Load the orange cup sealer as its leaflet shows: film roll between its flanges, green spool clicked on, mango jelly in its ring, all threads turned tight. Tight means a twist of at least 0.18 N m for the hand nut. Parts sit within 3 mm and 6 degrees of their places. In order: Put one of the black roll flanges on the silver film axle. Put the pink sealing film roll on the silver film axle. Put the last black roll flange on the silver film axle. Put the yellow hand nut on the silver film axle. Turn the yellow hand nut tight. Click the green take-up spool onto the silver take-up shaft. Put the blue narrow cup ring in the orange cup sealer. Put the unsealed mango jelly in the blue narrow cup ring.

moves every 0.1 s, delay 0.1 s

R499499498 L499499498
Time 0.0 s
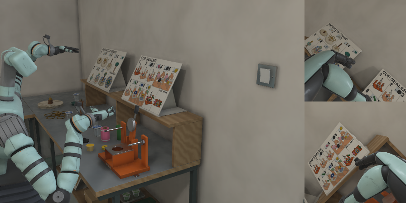C516 R445603580487492599599508513081t513490603i518589604m503590605e417661484 L393547675599515494494497400081t513510603i518411604m503411605e297582685

R499495498 L498495497
R498487497e501490508 L496486497e498493500
R498479497501500499500e496482508 L496478497501500499500e494483499
R498475497e495477508 L496475497e492476497
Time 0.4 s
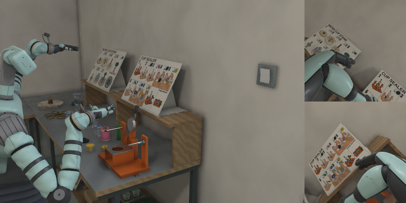C516 R445596579487492599599507514081t513490603i518589604m503590605e416656485 L392540675599514494494498400081t513510603i518411604m503411605e296577684

R498479498500500500500e496478508 L498479498e492476497
R501485499e493481507 L501484499e493478498
R503494499500500501500e494489506 L504493500499500501500e496488500
Re499497507
